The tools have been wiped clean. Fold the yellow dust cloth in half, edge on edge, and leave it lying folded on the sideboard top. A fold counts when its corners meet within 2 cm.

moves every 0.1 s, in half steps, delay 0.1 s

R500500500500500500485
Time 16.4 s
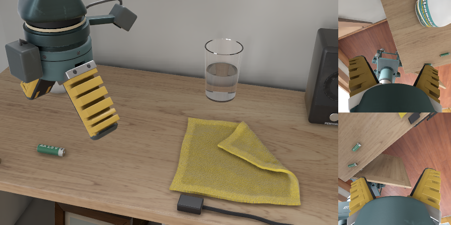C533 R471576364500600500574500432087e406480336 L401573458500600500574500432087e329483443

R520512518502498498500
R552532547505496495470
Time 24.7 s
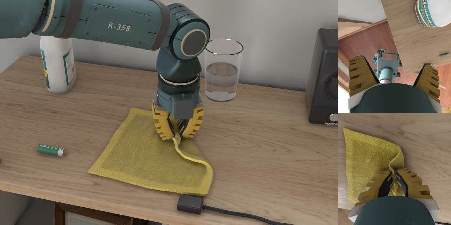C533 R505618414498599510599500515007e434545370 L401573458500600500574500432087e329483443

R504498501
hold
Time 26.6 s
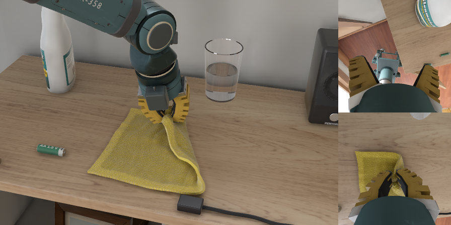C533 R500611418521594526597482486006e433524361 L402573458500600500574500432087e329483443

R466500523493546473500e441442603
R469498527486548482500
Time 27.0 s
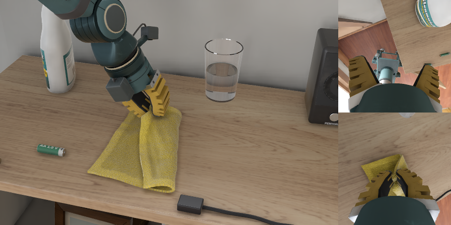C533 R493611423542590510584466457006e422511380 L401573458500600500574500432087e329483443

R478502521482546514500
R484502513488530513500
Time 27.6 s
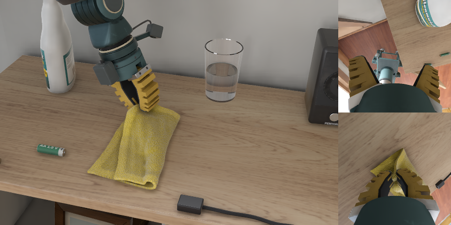C533 R489611427536593490572466440006e416516393 L401573458500600500574500432087e329483443

R497510505506500511500
R493518507513500522500
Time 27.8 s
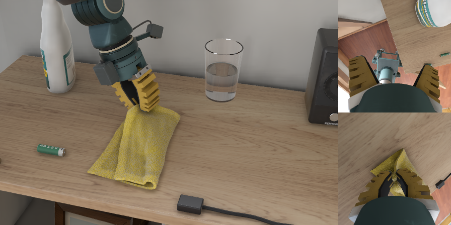C533 R489612427535593491573467440006e416516393 L401573458500600500574500432087e329483443

R493520507516500527500
R494520509516502529500
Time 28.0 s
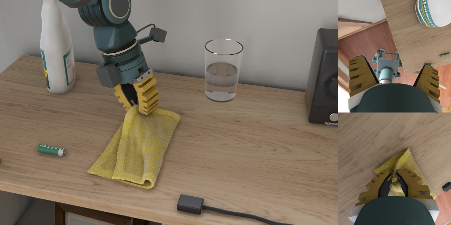C533 R488614428526596495575477438006e419518389 L401573458500600500574500432087e329483443

R494520509516502529500
R494518509515500526503
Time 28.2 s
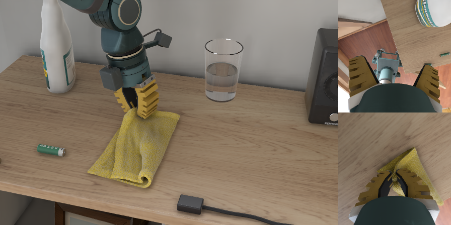C533 R487616429515599501576489436006e423521386 L401573458500600500574500432087e329483443

R497512505511500516500
R498504502505500505514
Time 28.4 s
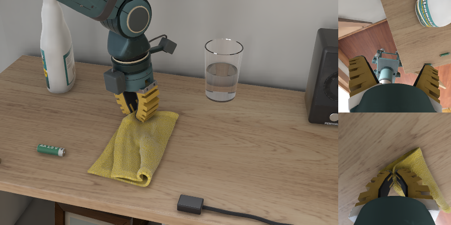C533 R487618430507600506577499436006e426525383 L401573458500600500574500432087e329483443

R495500505
R489500508500500500508
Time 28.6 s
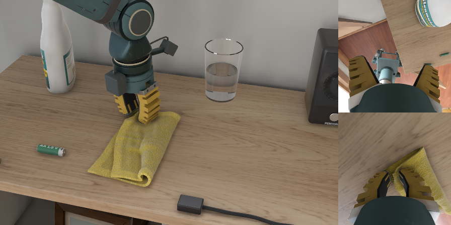C533 R486618430506600507577500436022e427526382 L401573458500600500574500432087e329483443

R486500511
R484498513
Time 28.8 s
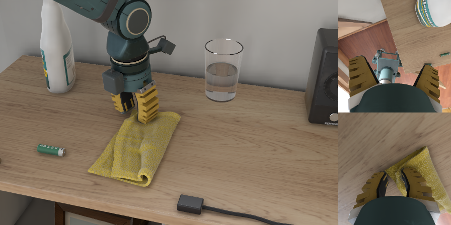C533 R485618431505600507577500436031e426526382 L401573458500600500574500432087e329483443

R488492513
R493486507
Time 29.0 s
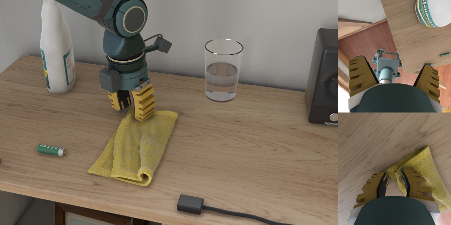C533 R483618432505600507577500436031e426525383 L401573458500600500574500432087e329483443

R493478507
R490472510
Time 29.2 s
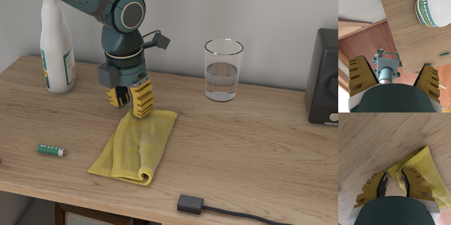C533 R483616433506600507577500436031e425524383 L401573458500600500574500432087e329483443

R489462514
R489456508500496500503
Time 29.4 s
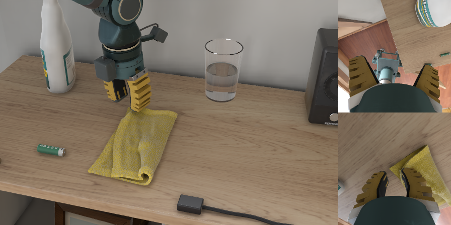C533 R482613434506600507577500436031e424521383 L401573458500600500574500432087e329483443

R495468474500480500500
R504486438500464500507
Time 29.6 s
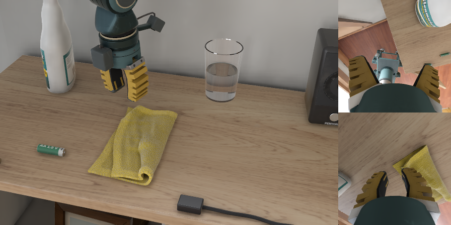C533 R481608435506600507579500438031e423518383 L401573458500600500574500432087e329483443

R508494419500456500500
R508496417500454500504
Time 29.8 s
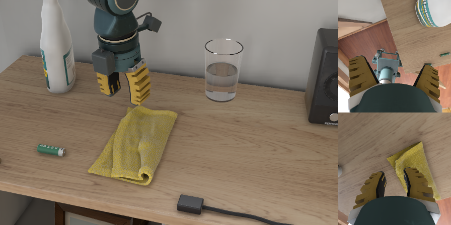C533 R481607427505600508587500451040e424514378 L401573458500600500574500432087e329483443

R506494417500452500500
R506494419498454500503
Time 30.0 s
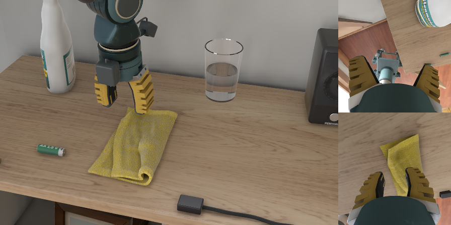C533 R482606418503600509594500467045e426512371 L401573458500600500574500432087e329483443

R506494417498454500500
R506496417500452502503
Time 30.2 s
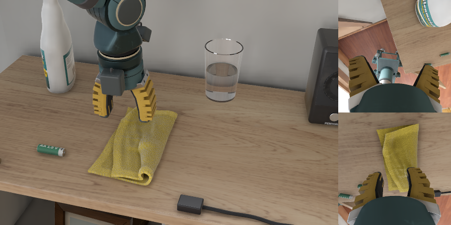C533 R483606409502600508599499484050e427509364 L401573458500600500574500432087e329483443

R506496419500452502500
R507496423500456500500
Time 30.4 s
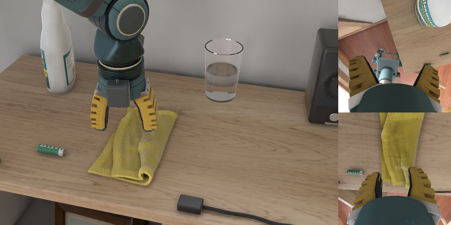C533 R484605401500600509600500501054e427508357 L401573458500600500574500432087e329483443

R503498453500472500500
R501498485
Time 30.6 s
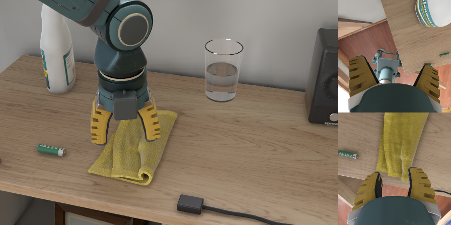C533 R484605393499600509599500516054e428507351 L401573458500600500574500432087e329483443

hold
hold
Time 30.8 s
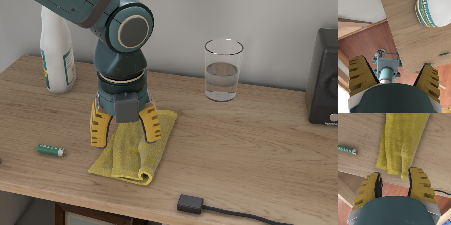C533 R484605392498600509598500518054e428507349 L401573458500600500574500432087e329483443

R498506500500474500500
R494512501500446500500
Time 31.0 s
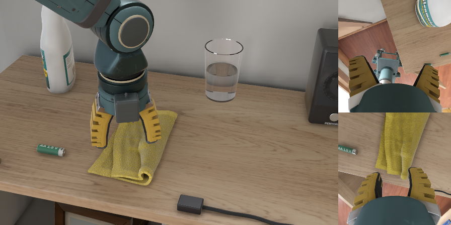C533 R484605392498600509598500520054e428507349 L401573458500600500574500432087e329483443

R494518501500436500500
R494516501500434500500
